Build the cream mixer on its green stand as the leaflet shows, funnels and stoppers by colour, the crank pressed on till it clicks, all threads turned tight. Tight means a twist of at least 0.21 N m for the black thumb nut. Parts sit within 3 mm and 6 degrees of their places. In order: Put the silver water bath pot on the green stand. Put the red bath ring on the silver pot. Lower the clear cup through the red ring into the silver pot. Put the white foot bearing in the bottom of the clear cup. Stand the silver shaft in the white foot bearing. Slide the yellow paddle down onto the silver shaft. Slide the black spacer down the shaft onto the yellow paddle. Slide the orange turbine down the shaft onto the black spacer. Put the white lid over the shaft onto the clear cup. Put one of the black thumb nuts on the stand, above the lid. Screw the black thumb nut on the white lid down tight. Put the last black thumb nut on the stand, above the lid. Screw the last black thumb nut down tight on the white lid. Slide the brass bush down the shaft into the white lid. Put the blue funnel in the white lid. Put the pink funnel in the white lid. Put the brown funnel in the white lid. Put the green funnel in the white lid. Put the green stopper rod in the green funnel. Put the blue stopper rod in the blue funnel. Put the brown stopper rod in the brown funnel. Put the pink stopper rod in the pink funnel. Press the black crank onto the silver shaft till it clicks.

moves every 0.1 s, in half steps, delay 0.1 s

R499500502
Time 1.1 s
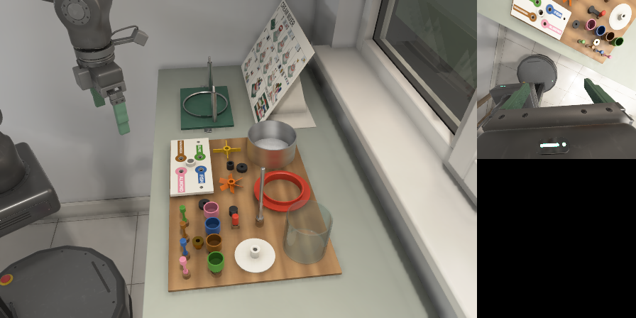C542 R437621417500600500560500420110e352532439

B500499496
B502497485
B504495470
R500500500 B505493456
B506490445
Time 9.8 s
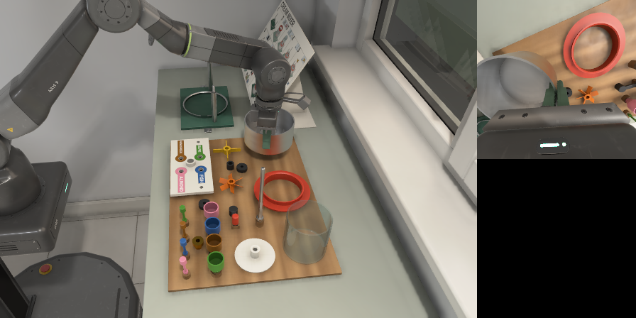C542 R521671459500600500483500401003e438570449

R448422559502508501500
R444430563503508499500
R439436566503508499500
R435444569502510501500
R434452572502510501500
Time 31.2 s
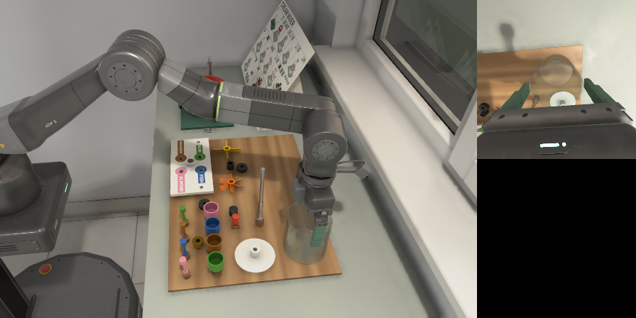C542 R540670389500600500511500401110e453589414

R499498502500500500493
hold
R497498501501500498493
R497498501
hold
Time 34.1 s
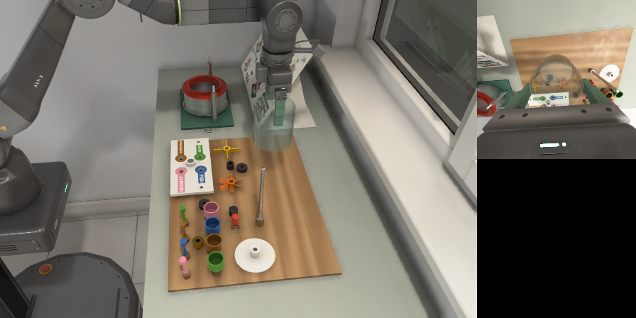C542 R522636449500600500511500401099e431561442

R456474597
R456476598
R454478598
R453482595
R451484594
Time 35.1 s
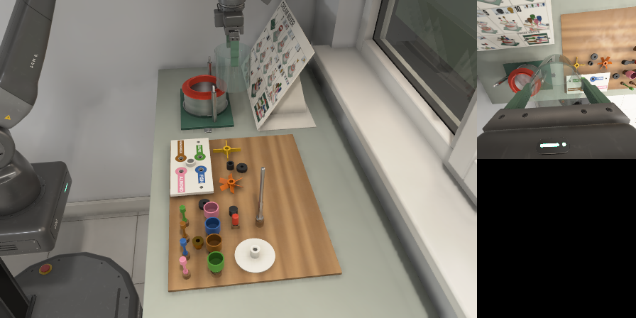C542 R497627501500600500511500401099e414555463

R441508591
R441516586
R443526582
R446540575
R453548563
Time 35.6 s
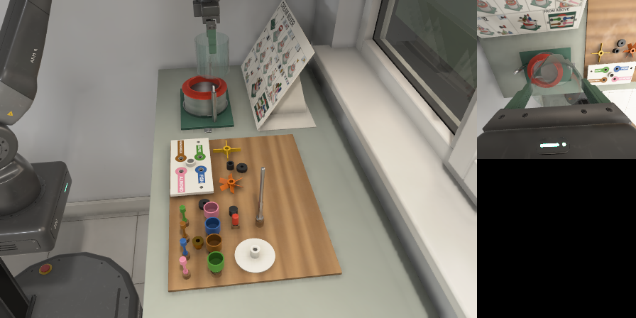C542 R482632525500600500511500401099e407556473

R470546537
R485534515
R495518502
hold
hold
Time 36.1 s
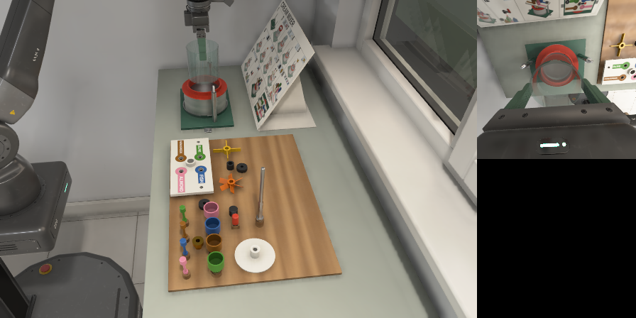C542 R475642535500600500511500401099e405559479

hold
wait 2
R498496495
R499496493
hold
hold
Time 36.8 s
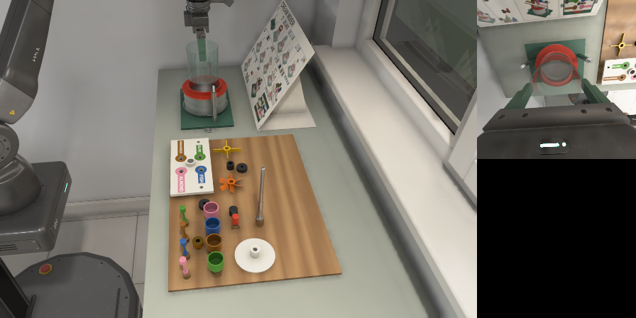C542 R475642534500600500511500401099e405558478

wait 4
R498508499
R498520499
R498526499
R496526498
R497528497
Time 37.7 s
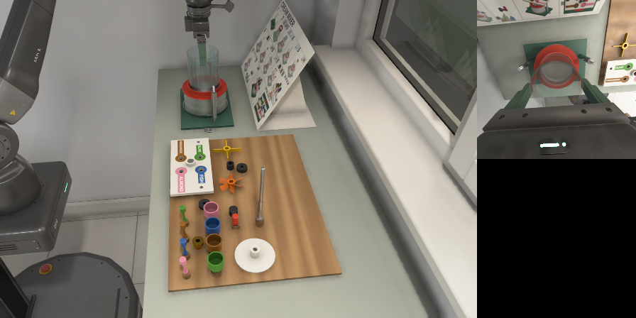C542 R475647535500600500511500401099e406559479

R499534497
R499550497
R499564497
R498564499
R497554497
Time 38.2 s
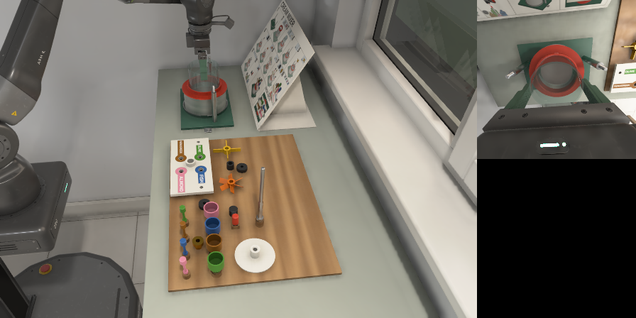C542 R475661535500600500511500401099e408563482

R497536497
R499522497
R498510499
R498500499
hold
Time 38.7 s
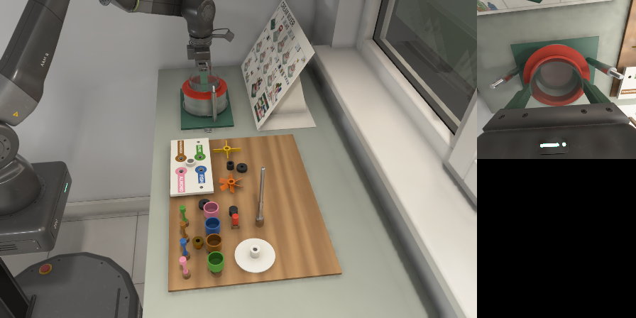C542 R475669535500600500511500401099e410566484

hold
R499498497500500500511
hold
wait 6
R498482499
R500462496
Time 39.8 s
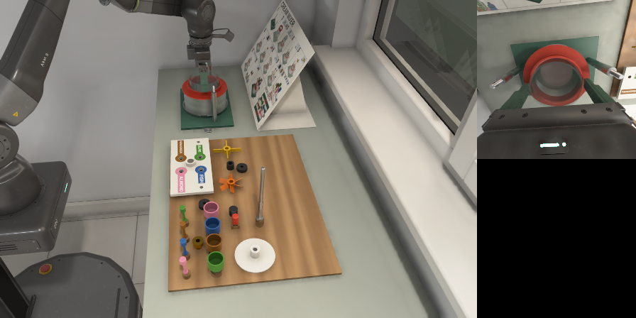C542 R475669535500600500511500401110e410566484

R500442483
R505432465
R512432438
R518444412500500500460
R521456396500500500460
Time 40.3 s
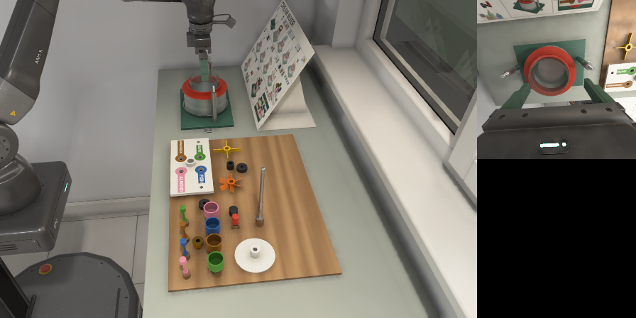C542 R477654528500600500511500401110e408559477

R522466392500500500460
R522474392
R522478392498500499460
R523480391498500499460
R523482391500500500472
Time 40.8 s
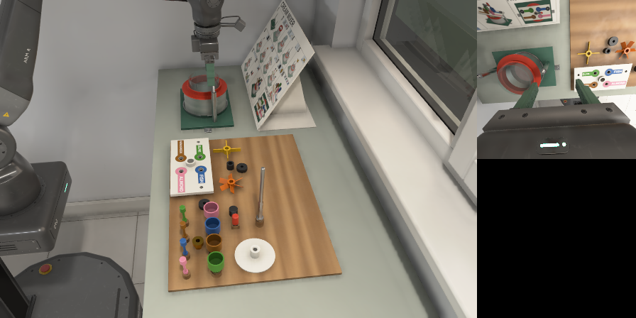C542 R483646500500600501511500401070e407550461

R524484389
R524486389
R523488391
R523488391
R523490391
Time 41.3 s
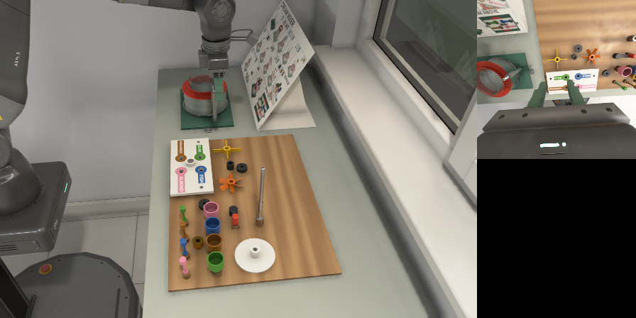C542 R490642471500600501511501401042e408546448

R524492389
R524492389
R523492391
R523494391
R523494391
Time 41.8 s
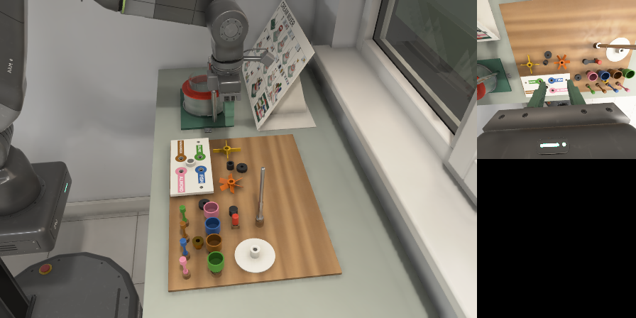C542 R497640441500600501511501401042e411546437

R523494391
R523496391
R525498391
R525502391
R522504392
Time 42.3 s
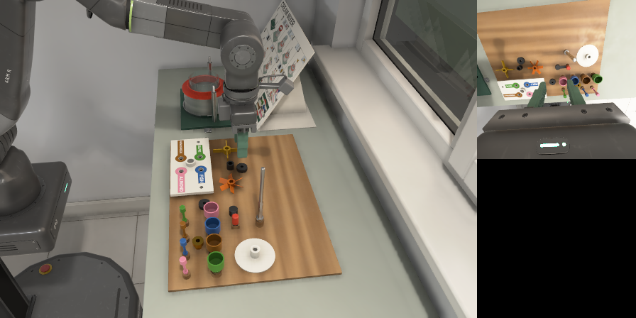C542 R504639412500600501511501401042e418549425

R522510394
R520524404
R518542419
R510568448
R504588476
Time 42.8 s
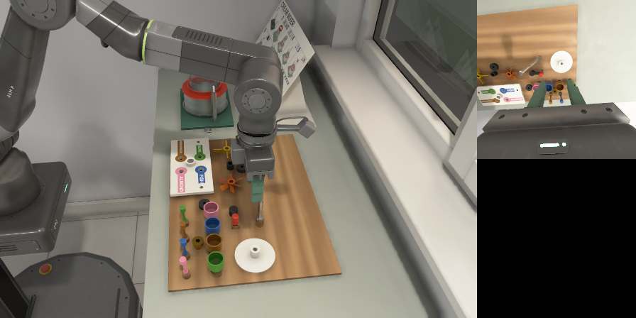C542 R510645385500600501511501401042e427556414

R500600494
R499598502
R498578504
R497552503
R497524501
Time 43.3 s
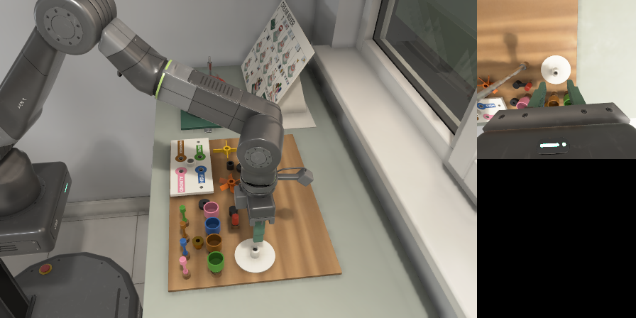C542 R511670382500600501511501401042e436565411

hold
R497498501
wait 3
R498498504
R498498506
hold
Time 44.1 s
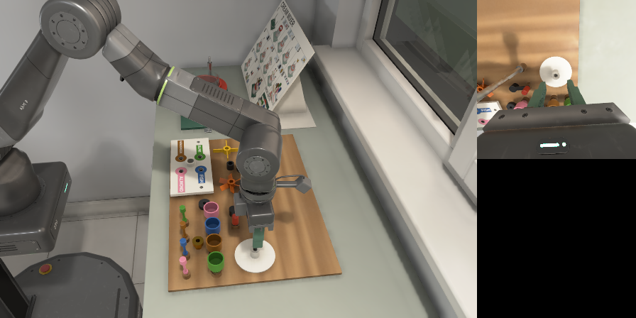C542 R511673382500600501511501401042e437566411

hold
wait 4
R497508501
R499518502
R499536502
R499548502
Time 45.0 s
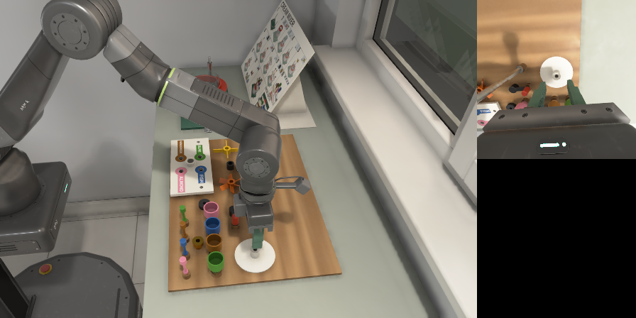C542 R511675382500600501511501401042e438567411

R497548501
R500538500
R497528501
R497518501
R497508501
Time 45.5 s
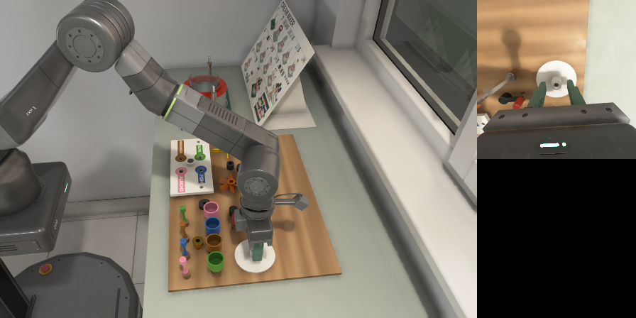C542 R511686382500600501511501401042e442572410

hold
hold
R497498501500500500460
R499498502500500500460
R499498502498500499460
R497498501498500499468
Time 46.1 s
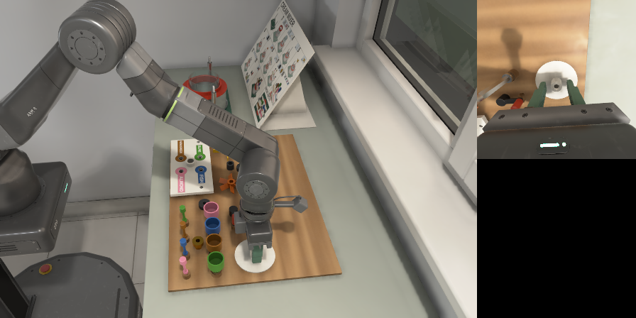C542 R511688382500600501511501401031e442573410

R497498501
hold
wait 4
R497482501
R497462501
R497432501
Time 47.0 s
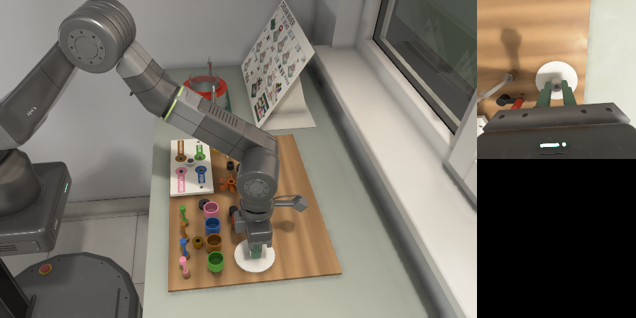C542 R511686382500600500511500401021e442572410

R499410502
R497404501
R494412504
R475436518
R456462540
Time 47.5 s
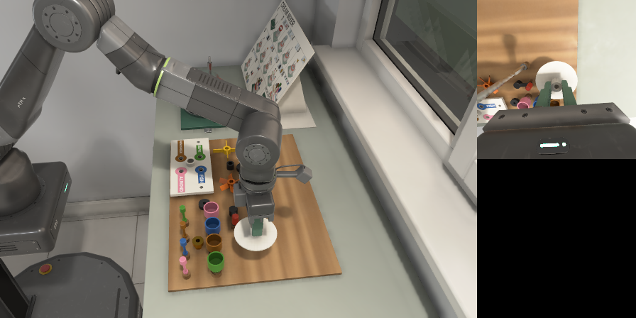C542 R511665383501600500511500401021e434563412

R436480560
R426484576
R427484585
R431486591
R440486594
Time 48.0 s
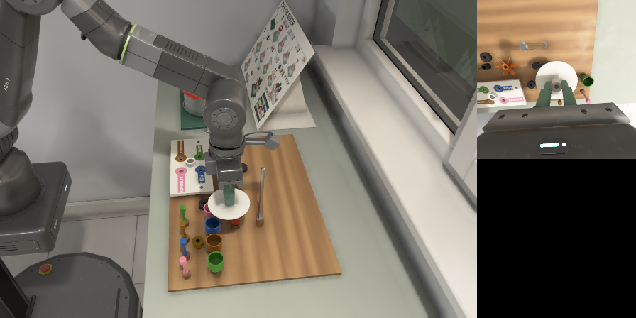C542 R495659399501600500511499401021e419550420

R445486597
R453486600
R460484604502500501500
R468484606
R473486608
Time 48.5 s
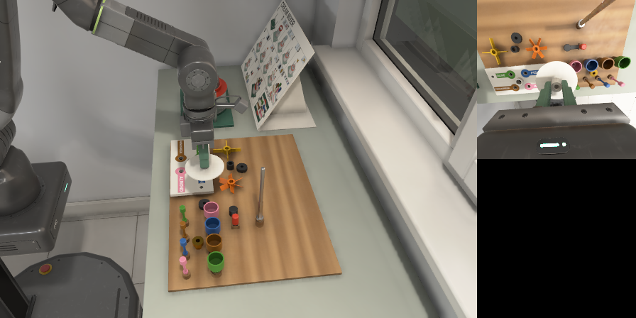C542 R481655425501600500511500401021e406543431

R480486608
R483486610
R488486609
R492486609
R497488609
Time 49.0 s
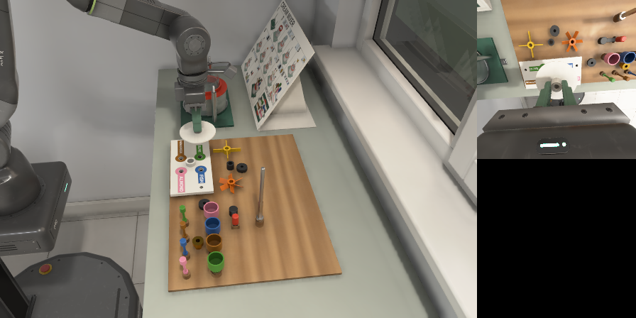C542 R476652455500600500511500401021e400541441

R500490610
R500490610
R500490610
R501490608
R503492609
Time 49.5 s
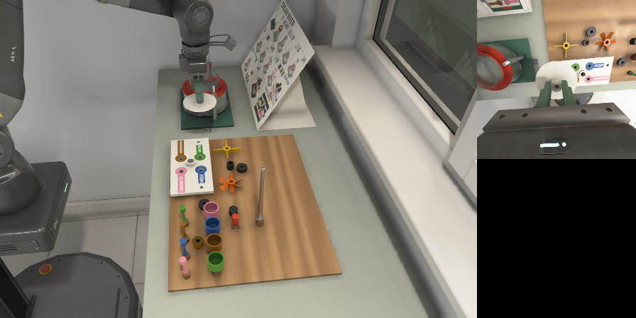C542 R476649484500600500511500401021e402545453

R503496609
R501498608
R499502610
R495504608
R493512601
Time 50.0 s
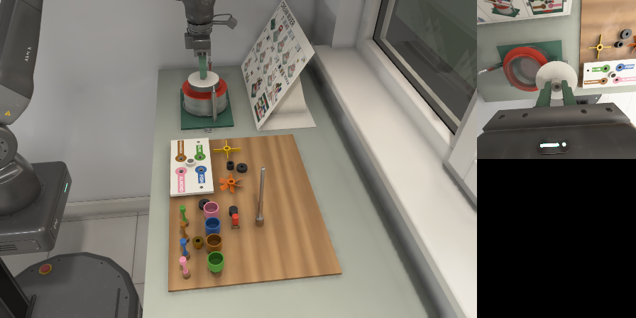C542 R477649515500600500511500401021e405553469

R492518589
R492522562
R495518533
R498510510
hold
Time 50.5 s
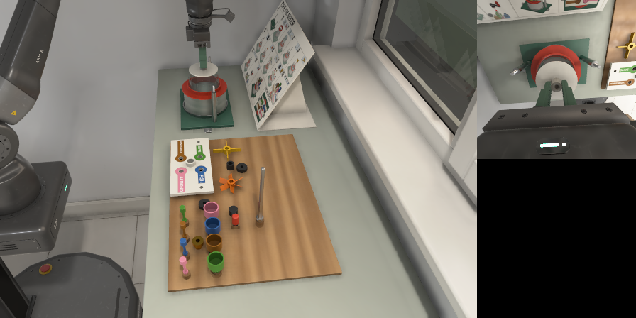C542 R476654535500600500511500401021e408562481

hold
hold
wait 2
R499498493
hold
hold
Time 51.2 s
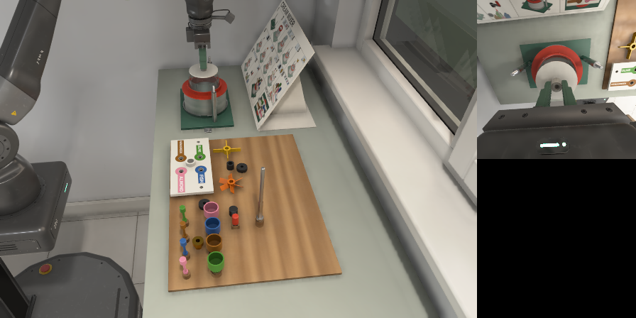C542 R476655535500600500511500401021e408562481

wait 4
R498508499
R496518498
R496524498
R499522497
R499524497
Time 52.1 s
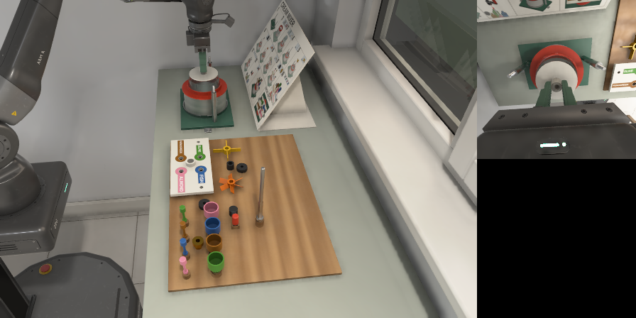C542 R475658535500600500511500401021e408563482

R499528497
R498542499
R498558499
R499568497
R497566497
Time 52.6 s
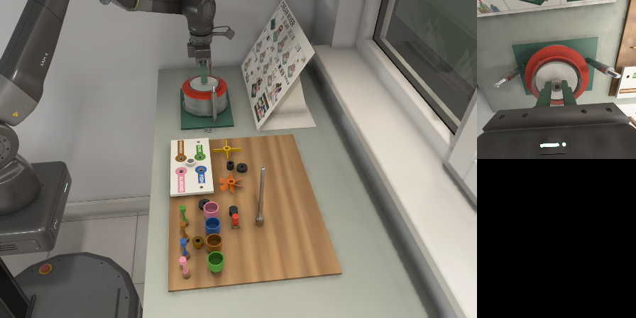C542 R476669535500600500511500401021e411567485

R497558497
R498546499
R499532497
R499518497
hold
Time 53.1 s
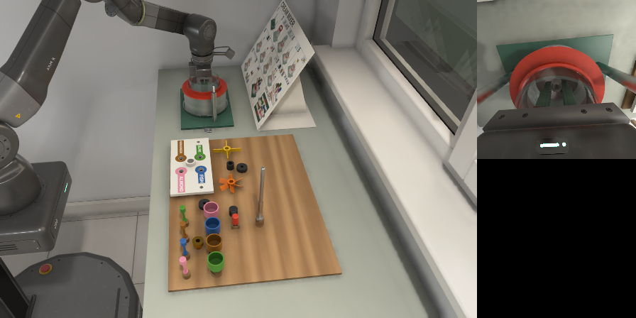C542 R475684535500600500511500401021e414573488

R498500499
hold
hold
R499498497500500500513
hold
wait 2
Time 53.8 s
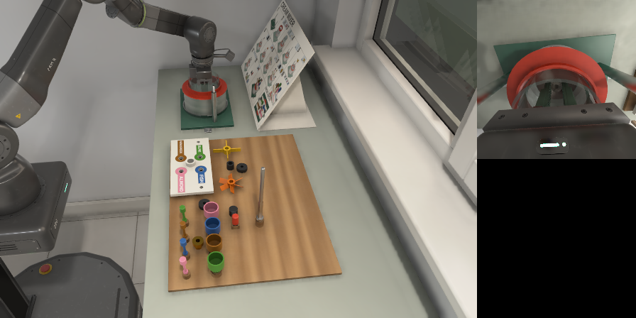C542 R475685535500600500511500401029e414573489

hold
hold
R498476499
R498450499
R497422497
R497406497
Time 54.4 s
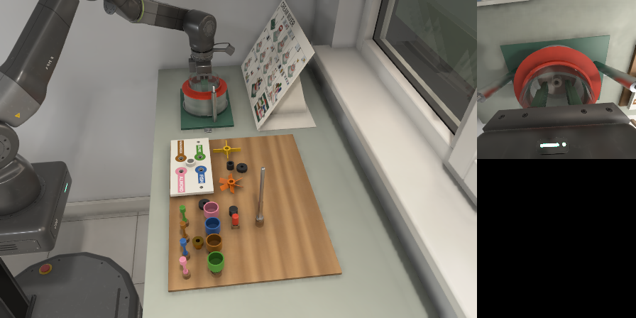C542 R475678535500600500511500401034e413571487

R500406496
R503418488
R510436461
R518450434500500500497
R525462413
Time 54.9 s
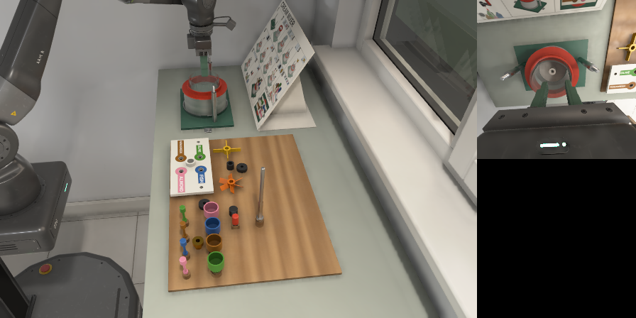C542 R477657530500600500511500401034e409562480

R527470403
R528474399
R528476399
R529478397
R529478397
